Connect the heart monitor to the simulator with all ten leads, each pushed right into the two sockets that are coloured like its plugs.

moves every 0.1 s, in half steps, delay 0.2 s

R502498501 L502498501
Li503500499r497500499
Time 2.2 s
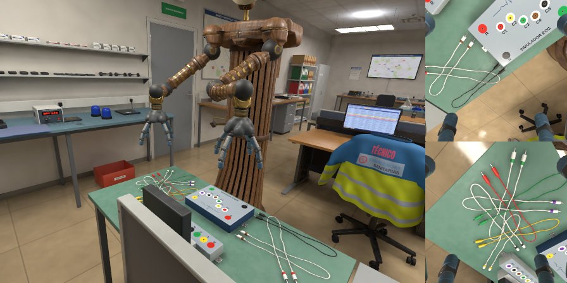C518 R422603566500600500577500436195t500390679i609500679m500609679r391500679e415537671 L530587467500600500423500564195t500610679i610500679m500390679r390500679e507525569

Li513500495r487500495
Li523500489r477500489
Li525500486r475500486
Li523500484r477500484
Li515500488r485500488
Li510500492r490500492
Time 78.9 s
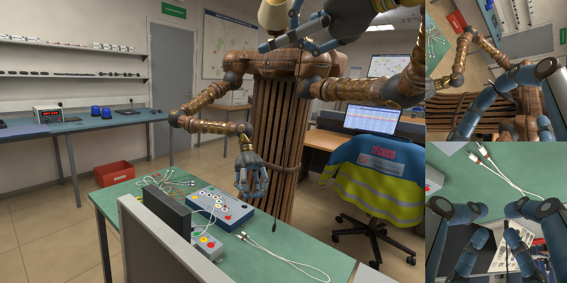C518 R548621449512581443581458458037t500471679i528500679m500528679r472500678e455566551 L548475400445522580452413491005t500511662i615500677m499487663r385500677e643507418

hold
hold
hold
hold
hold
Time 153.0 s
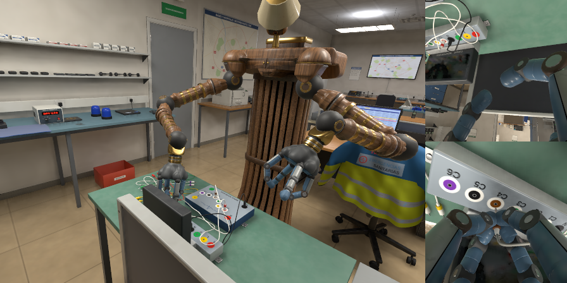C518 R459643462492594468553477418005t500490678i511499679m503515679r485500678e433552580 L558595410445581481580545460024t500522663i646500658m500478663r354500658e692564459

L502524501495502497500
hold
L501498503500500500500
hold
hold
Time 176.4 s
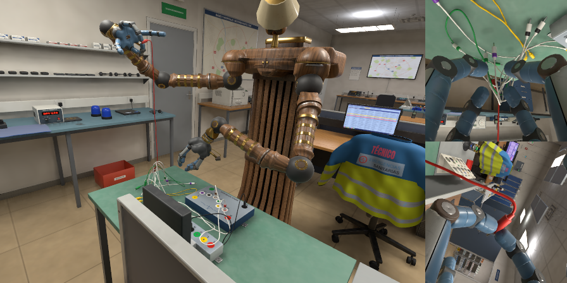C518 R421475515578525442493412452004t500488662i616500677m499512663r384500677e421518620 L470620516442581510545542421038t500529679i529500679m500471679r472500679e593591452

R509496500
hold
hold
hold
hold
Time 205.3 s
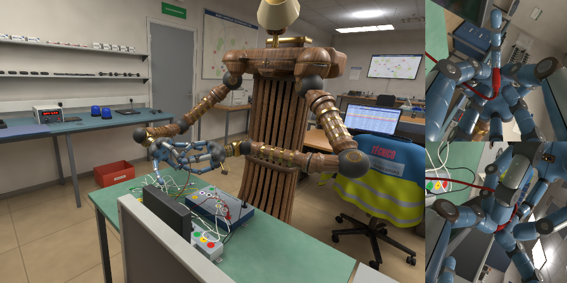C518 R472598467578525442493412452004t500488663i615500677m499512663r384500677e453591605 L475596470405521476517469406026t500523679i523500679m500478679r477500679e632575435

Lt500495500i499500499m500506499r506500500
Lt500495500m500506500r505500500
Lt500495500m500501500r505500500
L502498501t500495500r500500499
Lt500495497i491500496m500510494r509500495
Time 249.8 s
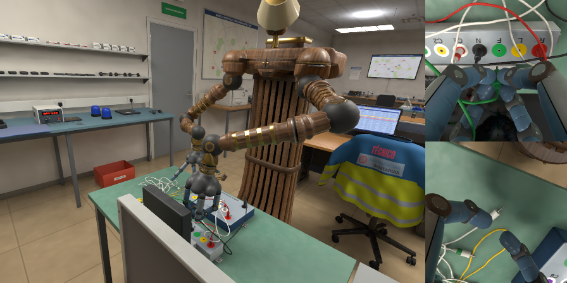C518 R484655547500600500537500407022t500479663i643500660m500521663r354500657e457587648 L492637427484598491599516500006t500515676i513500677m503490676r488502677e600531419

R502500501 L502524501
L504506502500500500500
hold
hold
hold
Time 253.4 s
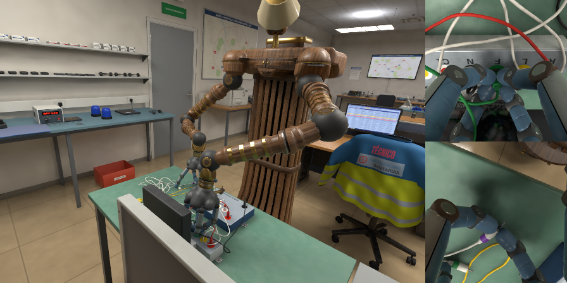C518 R484661547499600500538500408004t500489662i624500674m500512662r376500674e458588647 L492649428486598485599515501006t500515675i513499677m503490676r488502677e596537421

R488420484512518491500e468486453 L502504501t500509504i511501503m497487504r489498503
R488428480517524489500r503500501e444464435 L502496501t500508504i512501504m499488504r490498504
R485432478521526486500r504500502e433446427 L505482503i511500504m500495502r496499502
R481434476519528485500e431434431 L507468508t500508502i513499503m500497500r497500500
R478436474519530485500r503500501e432424436 L508448514t500509500i516499502m500493500r493500499
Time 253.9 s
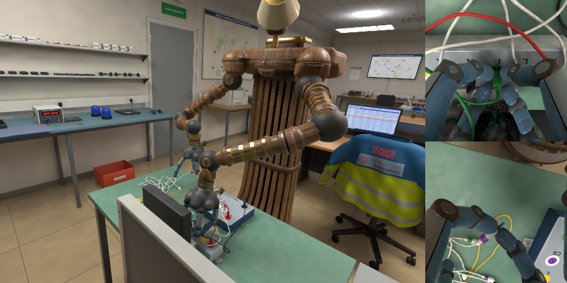C518 R481641543509599512522509403003t500489662i624500674m500512662r381500676e447581635 L492649428486598485599515501028t500524680i523501678m500476679r476500680e596537421

R473436474519530485500e437416441 L509438516503500499500t500507499i515499500m500492499r492500499
R471436473519528485500e442408443 L508456511t500503499i507499500
R470440472519528485500e448406449 L504482505i498500499m500497500
R465442472518528487500e455404453 L501496503501500498500i494500499
R462444470518528487500e468426458 L501494503
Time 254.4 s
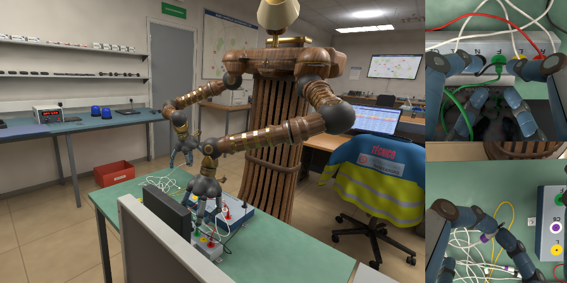C518 R475624536526593525498526404003t500489662i624500674m500512662r384500677e431558620 L493638430486598486599514501044t500532679i537500680m500469678r469500678e598530419

R462444470519530485500e479444463 L503490504501500498500
R462446473519530485500e482440463 L506488506
R460446474518528487500e485446465 L506484506503500499500i499500500
R459448475518528487500e491464466 L504484505504500497500
R459450475519528485500e491456466 L504482505
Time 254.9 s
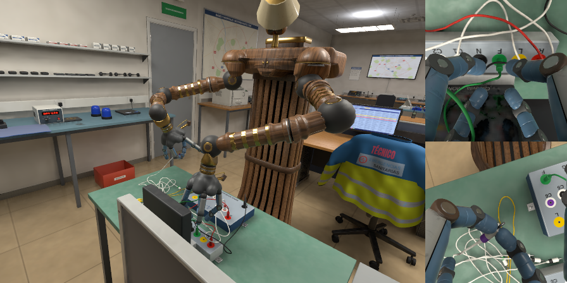C518 R464609528545584531477545413003t500489662i624500674m500512662r384500677e424539610 L494635431487598487599513501044t500532679i532500679m500468679r468500679e599529419

R457452474519528485500e492452464 L503478506502500496500
R456452476518528487500e496466466 L505478507504500497500
R458452477518528487500e498466467 L504476509504500497500
R459452480518528487500e498458467 L508476511505500496500
R459450480518528487500e499468463 L510476515505500496500
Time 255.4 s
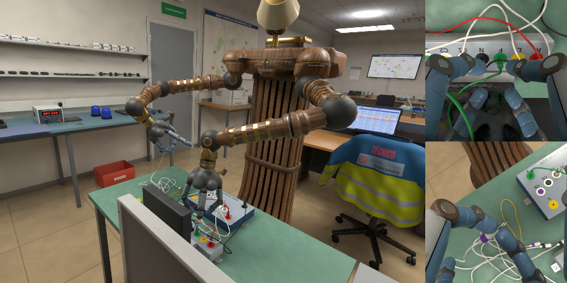C518 R453595521564571530463563432003t500489662i624500674m500512662r384500677e422528602 L495630433490599490599510501044t500532679i532500679m500468679r468500679e599525419

R460452481518528487500e502486467 L511476517505500496500
R463452484518528487500 L512474520505500496500
R465452485518528487500 L513474523506500494500
R464450487518528487500 L513472523506500494500
R467450489519528485500 L515474526506500494500
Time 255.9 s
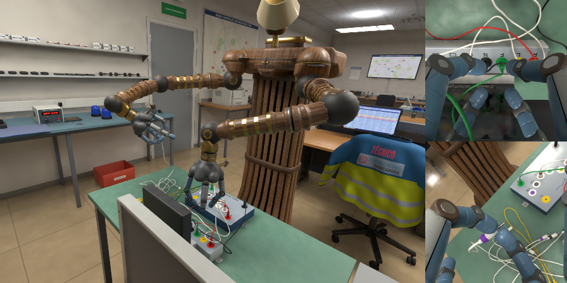C518 R442581515579557522456578455003t500489662i624500674m500512662r384500677e422523597 L497623438494600494600506502044t500532679i532500679m500468679r468500679e599522418

R469450490519528485500 L518476530505500496500
R473450492518528487500 L519478533505500496500e496486500
R475450496518526487500 L518478535505502496500t500497500i498500500m500503500r502500500
R476450498519528485500 L507484538503506499500t500497499i497500499m500504499r503500499
R478450499519528485500 L497490539500510504500t500491496i488500495m500512495r512500495
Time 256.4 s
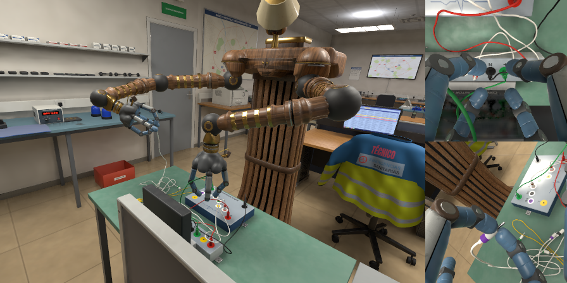C518 R433567512590544509458589482003t500489662i624500674m500512662r384500677e422521596 L501617446498600499600502501043t500531679i531500679m500469679r468500679e599518418

R479450500519528485500 L491494543498512508500t500499500i499500500m500501500r501500500
R483448502518528487500 L488496543497514510500t500495498i493500497m500508497r507500497
R485448503518528487500 L487498545499516511500t500503502i504500503m500495503r496500503
R487448507519528485500e500512530 L486496547498518512500i503500502e485504503
R490450506518530484500e500526538 L485496549496518512500
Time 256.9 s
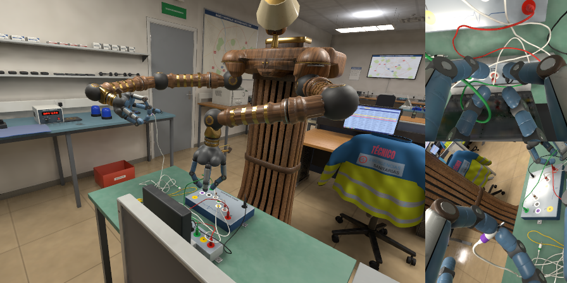C518 R427553511594532491469595509003t500489662i624500674m500512662r384500677e421518603 L498616457491600498599508489029t500525677i524500676m500477676r475500676e597519418

R491450509517530486500e499524543 L485496549496518512500
R492450511518528487500e500520541 L486498551497518514500
R494448511519528485500e503518545 L485498553497520514500
R496448512518530484500e505522550 L485496553495520513500
R496448512518530484500e506520551 L482496554495520513500
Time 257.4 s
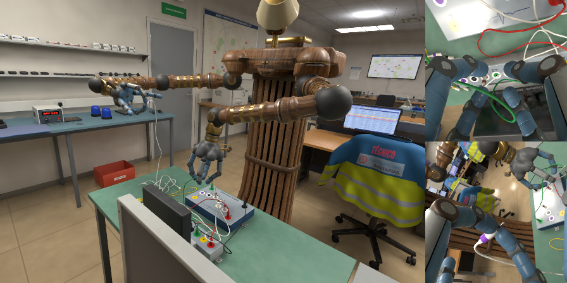C518 R423539513593524470486593533003t500489662i624500674m500512662r384500677e421523618 L493615471479598496594519471037t500528679i528500679m500472679r472500679e593519419

R495448513517528486500e509518550 L483496557497522514500
R498444512516526488500e508518543 L483496557496522516500
R501424507511518492500e505518516 L482496558496522516500
R503404504e499518481 L481496560496522516500
R504394500e495514459 L478498561496522516500
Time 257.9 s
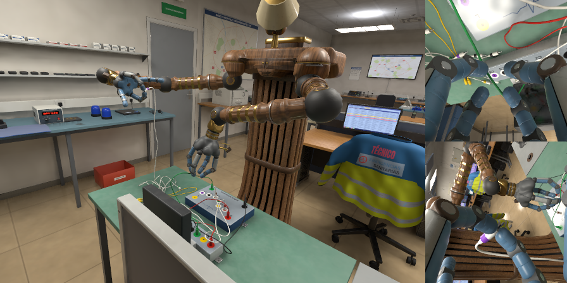C518 R421523515586520452506588548003t500489662i624500674m500512662r384500677e424527631 L486614487466594498583529452037t500528679i528500679m500471679r472500679e586522421

R505394498e495506454 L477500563496524516500
R504394500499500497500e491476461 L477500563495524518500
R506394501e490454467 L475504564495524518500
R506392501e491440470 L472510564495526518500
R506398501e493438471 L469518561495526518500
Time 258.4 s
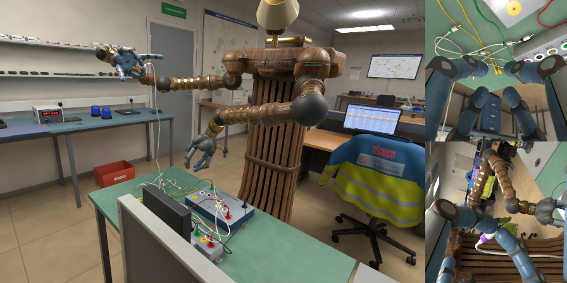C518 R421495515585520452507587548003t500489662i624500674m500512662r384500677e422523624 L479614504452588502565537434037t500528679i528500679m500471679r472500679e578527425

R504414500e495446475 L468526551495524518500
R505434498 L470530538496522516500
R505462498 L484520521
L497504505500504504500
R504498500 L503498499
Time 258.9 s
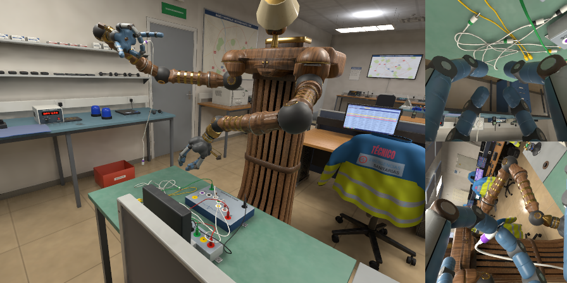C518 R421475515585520452507587548003t500489662i624500674m500512662r384500677e421510620 L470620516442581509545541421037t500528679i528500679m500471679r472500679e571535430

hold
hold
hold
hold
R507498499 L504498497
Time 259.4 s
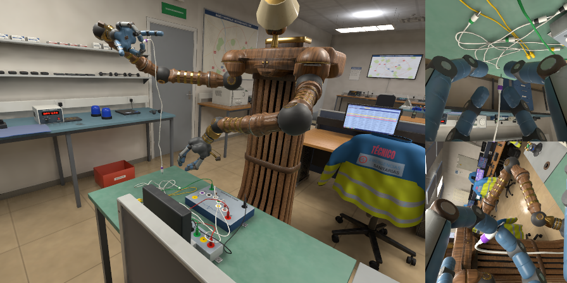C518 R421475515586519452507587548003t500489662i624500674m500512662r384500677e421510620 L470620516442581510545542421037t500528679i528500679m500471679r472500679e571535429

hold
hold
hold
hold
hold
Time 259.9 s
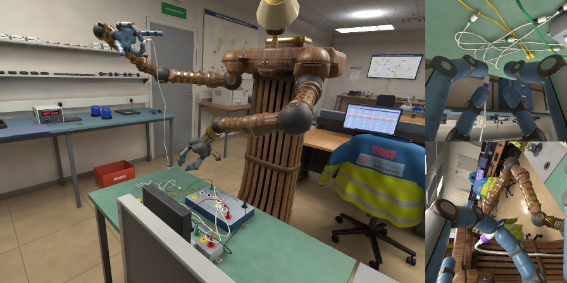C518 R422475515585519452507587548003t500489662i624500674m500512662r384500677e421510620 L470620516442581510545542421037t500528679i528500679m500471679r472500679e572535429

hold
hold
hold
hold
hold
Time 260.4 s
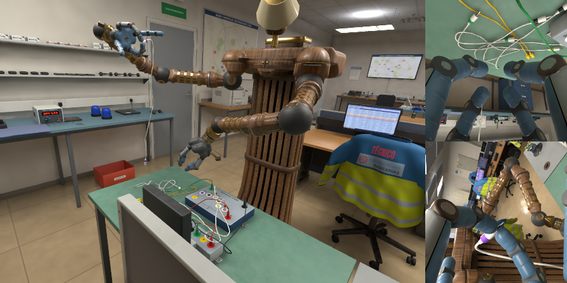C518 R422475515586519452507587548003t500489662i624500674m500512662r384500677e421510620 L470620516442581510545542421037t500528679i528500679m500471679r472500679e572535429

hold
hold
hold
hold
hold
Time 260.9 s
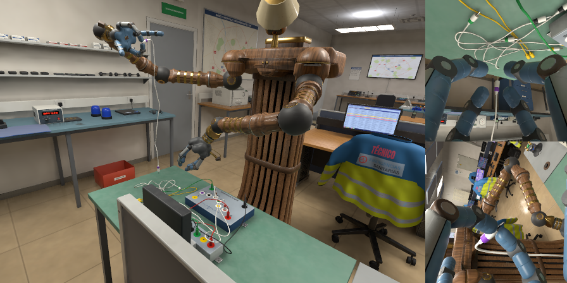C518 R422475515586519452507587548003t500489662i624500674m500512662r384500677e421510620 L470620516442581510545542421037t500528679i528500679m500471679r472500679e572535429

hold
hold
hold
hold
hold
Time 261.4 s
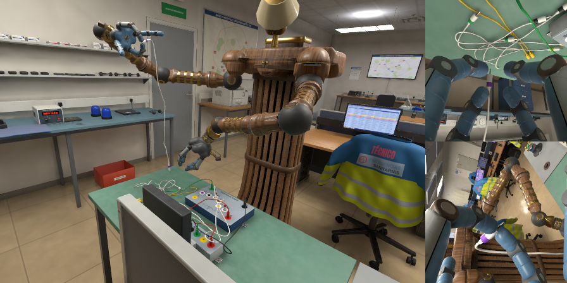C518 R422475515586519452507587548003t500489662i624500674m500512662r384500677e421510620 L470620516442581510545542421037t500528679i528500679m500471679r472500679e572535429

Rm498478482
hold
hold
hold
hold
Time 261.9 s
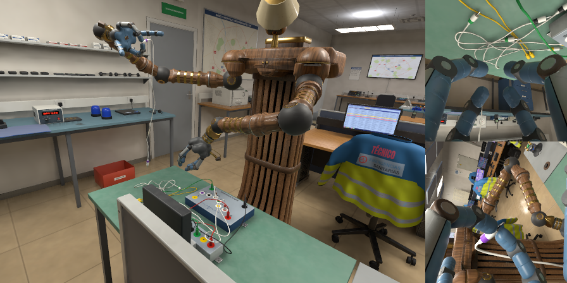C518 R422475515586519452507587548003t500489662i624500674m500512662r384500677e421510620 L470620516442581510545542421037t500528679i528500679m500471679r472500679e572535429

hold
hold
hold
hold
hold
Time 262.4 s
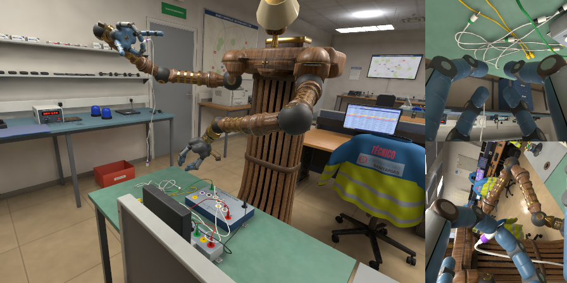C518 R422475515586519452507587548003t500489662i624500674m500512662r384500677e421510620 L470620516442581510545542421037t500528679i528500679m500471679r472500679e572535429

hold
hold
hold
hold
hold
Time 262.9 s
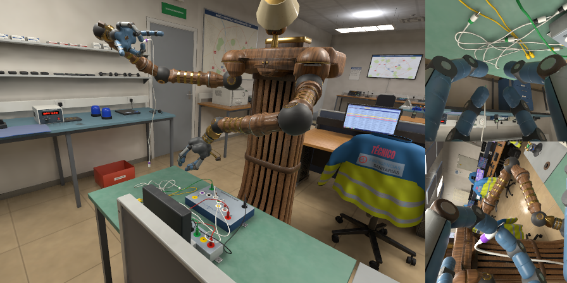C518 R422475515586519452507587548003t500489662i624500674m500512662r384500677e421510620 L470620516442581510545542421037t500528679i528500679m500471679r472500679e572535429

hold
hold
hold
hold
hold
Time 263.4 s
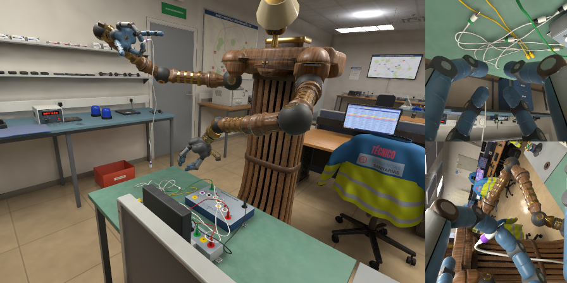C518 R422475515586519452507587548003t500489662i624500674m500512662r384500677e421510620 L470620516442581510545542421037t500528679i528500679m500471679r472500679e572535429

hold
hold
hold
hold
hold
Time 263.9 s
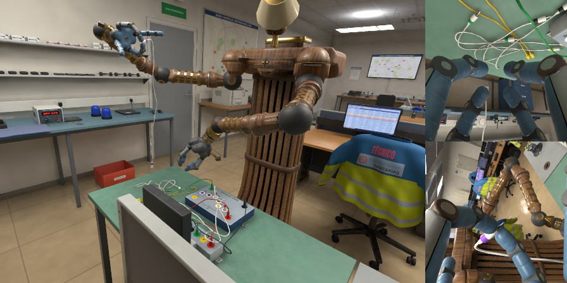C518 R422475515586519452507587548003t500489662i624500674m500512662r384500677e421510620 L470620516442581510545542421037t500528679i528500679m500471679r472500679e572535429

hold
hold
hold
hold
hold
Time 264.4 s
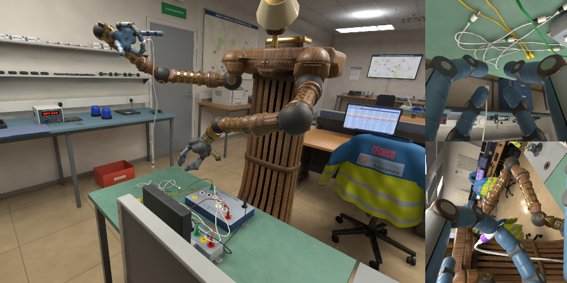C518 R422475515586519452507587548003t500489662i624500674m500512662r384500677e421510620 L470620516442581510545542421037t500528679i528500679m500471679r472500679e572535429

hold
hold
hold
hold
hold
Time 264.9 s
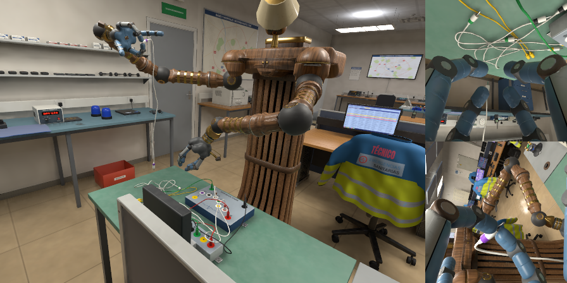C518 R422475515586519452507587548003t500489662i624500674m500512662r384500677e421510620 L470620516442581510545542421037t500528679i528500679m500471679r472500679e572535429

hold
hold
hold
hold
hold
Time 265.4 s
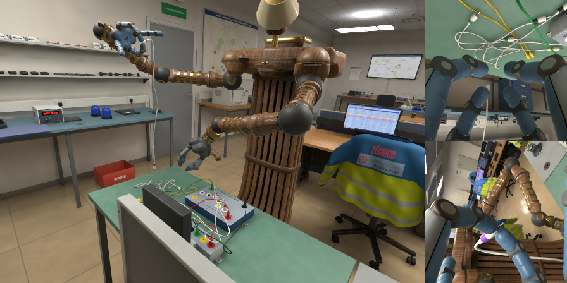C518 R422475515586519452507587548003t500489662i624500674m500512662r384500677e421510620 L470620516442581510545542421037t500528679i528500679m500471679r472500679e572535429

hold
hold
hold
hold
hold
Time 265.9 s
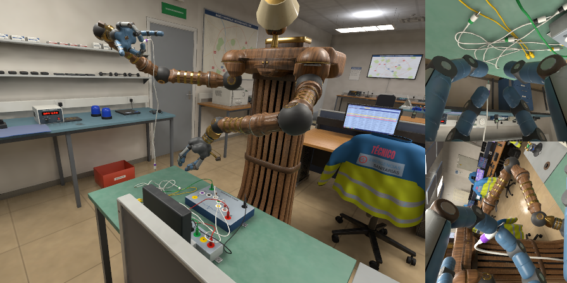C518 R422475515586519452507587548003t500489662i624500674m500512662r384500677e421510620 L470620516442581510545542421037t500528679i528500679m500471679r472500679e572535429

hold
hold
hold
hold
hold
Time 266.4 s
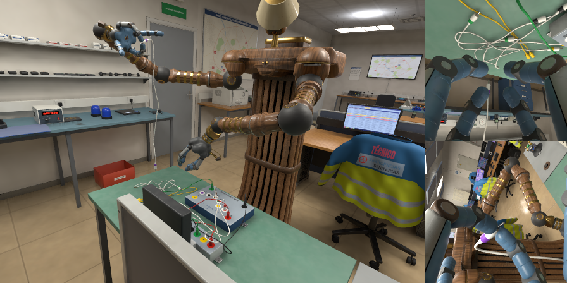C518 R422475515586519452507587548003t500489662i624500674m500512662r384500677e421510620 L470620516442581510545542421037t500528679i528500679m500471679r472500679e572535429

hold
hold
hold
hold
hold
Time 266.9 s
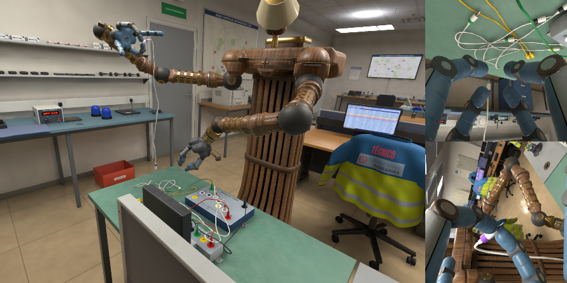C518 R422475515586519452507587548003t500489662i624500674m500512662r384500677e421510620 L470620516442581510545542421037t500528679i528500679m500471679r472500679e572535429

hold
hold
hold
hold
hold
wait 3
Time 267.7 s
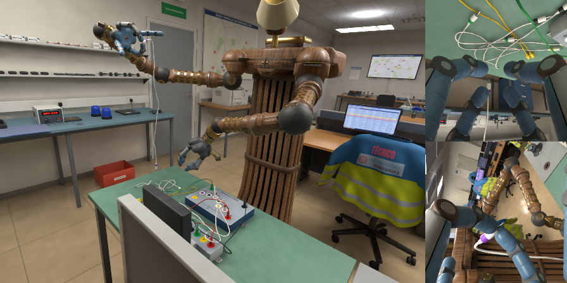C518 R422475515586519452507587548003t500489662i624500674m500512662r384500677e421510620 L470620516442581510545542421037t500528679i528500679m500471679r472500679e572535429

hold
L489504517500490500500t500503500i502500500m500498500r498500500
L476512537500478500500
L466516550500472500500i502500500r498500500
L462516552500470500500e430552562
L461516554499470502500e428550570
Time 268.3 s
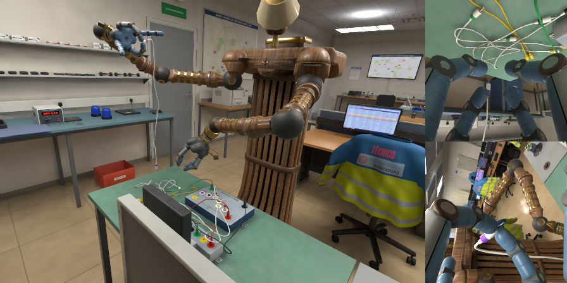C518 R422475515586519452507587548003t500489662i624500674m500512662r384500677e421510620 L465623522441581502555542427041t500531679i530500679m500470679r470500679e563543436

L462516552499468502500e429546575
L458516548499468502500e433540577
L452514538499470502500e437532578
L451508519500472500500e450522564
L455504503500476500500
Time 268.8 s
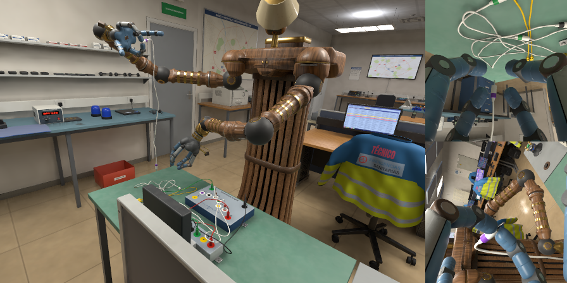C518 R422475515586519452507587548003t500489662i624500674m500512662r384500677e421510620 L453627534443581485573542446042t500531679i531500679m500470679r470500679e545554456

L474500497499486502500
hold
hold
hold
hold
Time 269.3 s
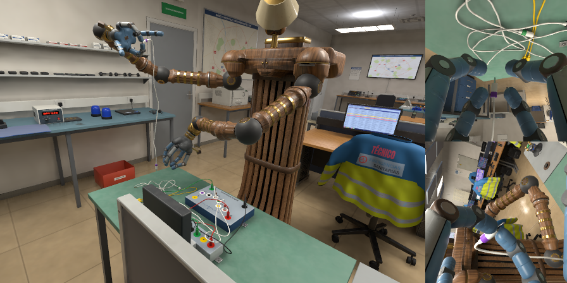C518 R422475515586519452507587548003t500489662i624500674m500512662r384500677e421510620 L446628534445581479579542455042t500531679i531500679m500470679r470500679e540556462

hold
hold
L502498501
hold
hold
hold
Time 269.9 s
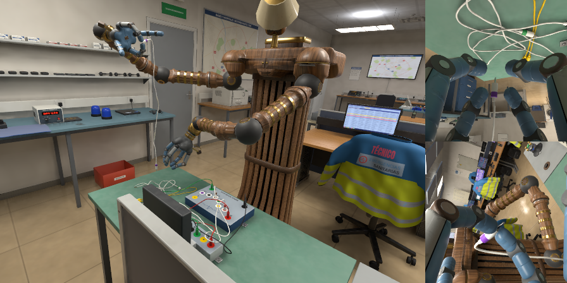C518 R422475515585519452507587548003t500489662i624500674m500512662r384500677e421510620 L446628534445581479579542454042t500531679i531500679m500470679r470500679e540556462

hold
L481500497499500497500
L459502491497498494500
L445500484
L442498480499500497500t500498500i497500500m500503500r503500500e478482520
L453496481t500496500i495500500m500505500r505500500
L467494485t500496500m500505500
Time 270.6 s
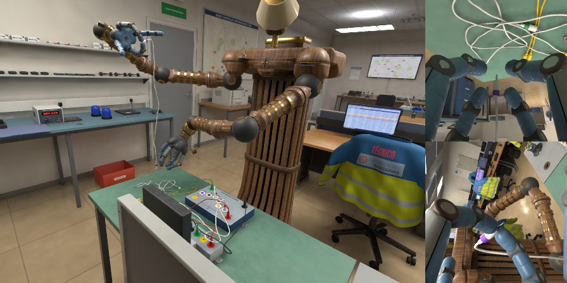C518 R421475515586519452507588548003t500489662i624500674m500512662r384500677e421510620 L437629532448582477581538454042t500531679i531500679m500470679r470500679e535554467

L486498492t500496500i495500500m500506500r505500500
L497498496t500496500i495500500m500506500r505500500
Lt500496500i495500500m500506500r505500500
Lt500496501i495500500m500506500r505500500
Lt500496501i495500500m500506500r506500500
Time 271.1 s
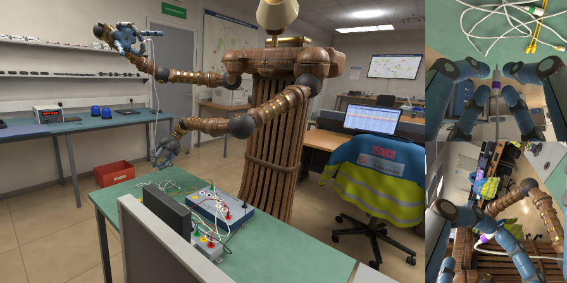C518 R422475515586519452507587548003t500489662i624500674m500512662r384500677e421510620 L430629529448583477581538454028t500525679i524500679m500477679r476500679e534552468

Lt500495500i495500500m500506500r506500500
Lt500494500i494500500m500506500r506500500
Lt500494499i494500499m500507499r506500499
Lt500494499i494500499m500507499r506500499
Lt500499499i498500499m500503499r502500499
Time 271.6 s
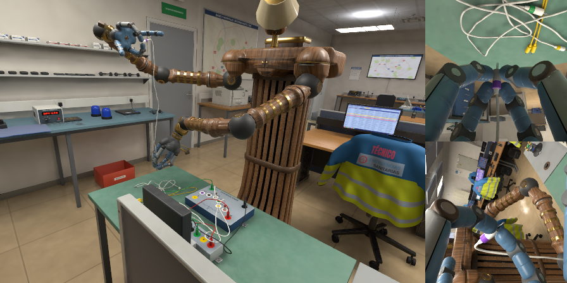C518 R422475515586519452507587548003t500489662i624500674m500512662r384500677e421510620 L430629529448582477580538454013t500518679i517500679m500485680r484500679e534553468

Lt500490495i486500492m500515491r514500492
Lt500482488i473500482m500527481r526500482
Lt500475483i465500474m500535473r534500474
Lr532500476
Lm499533475
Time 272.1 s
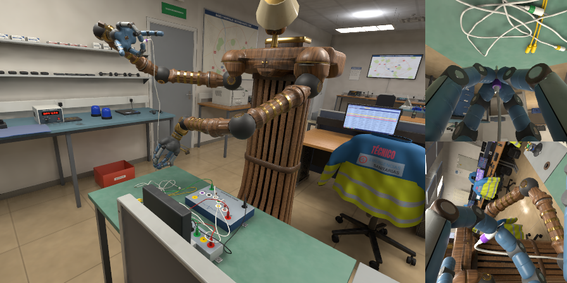C518 R422475515586519452507587548003t500489662i624500674m500512662r384500677e421510620 L430629529448582477580538454006t500515678i514500678m500489678r488500678e534553468

Lt500477485
Lr531500477
L504496500
hold
hold
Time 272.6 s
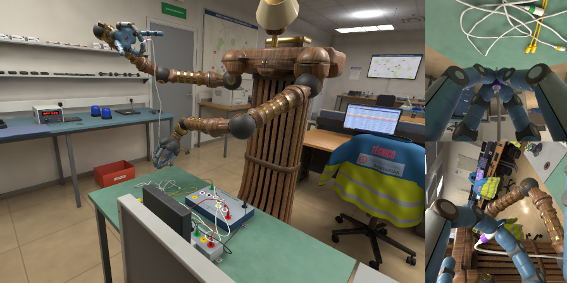C518 R422475515586519452507587548003t500489662i624500674m500512662r384500677e421510620 L430629529448582477580538454005t500514678i513500678m500489678r488500677e534553467

hold
hold
hold
hold
hold
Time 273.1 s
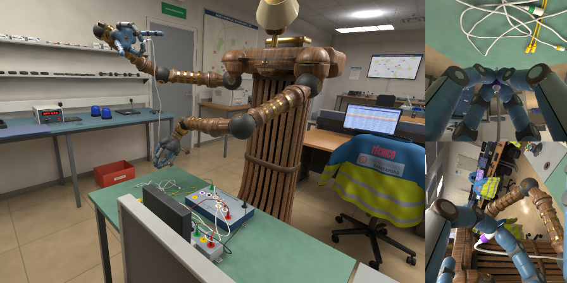C518 R422475515586519452507587548003t500489662i624500674m500512662r384500677e421510620 L430628529448582477580538454005t500514678i513500678m500489678r488500677e535552467

Li466502475r531500478
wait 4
R515534490 L528494490502500496500
R528572479 L557490479504498493500e524498465
R533588472 L575490470506496489500e535496453
R530588473 L584488466507496488500i467500475m500533474r532500476e541498449
R529590475 L589486466508498486500e546498448
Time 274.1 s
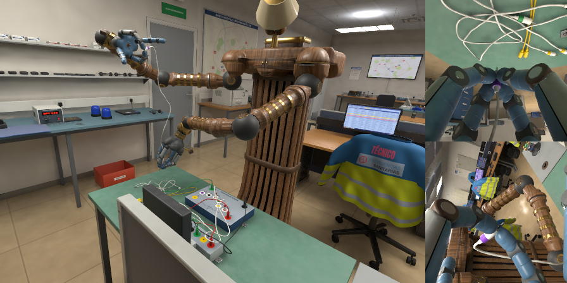C518 R426488511586519452507588548003t500489662i623500674m500512662r384500677e421520621 L440627525452585479583536456005t500515678i513500678m500489678r488500677e540552460

R531590476 L591486467508498486500e550500450
R532588474 L592488465508496486500e554502452
R530590473 L592490465508496486500e554500454
R529590475 L590488465506496485500e554498454
R529590475e511548492 L590488465506496485500e558500456
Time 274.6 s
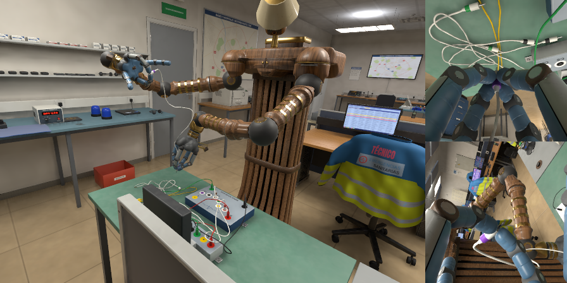C518 R433513504586519452508588548003t500489662i623500674m500512662r384500677e424536622 L464624516463591484587529461005t500515678i513500678m500490678r488500677e555552446

R531588476 L592494465506496485500e561500458
R531588476 L589504466508496486500e564502462
R532590474 L581526469508496486500e562512470
R529590472 L567550473508496486500e555522482
R528590474 L544568483
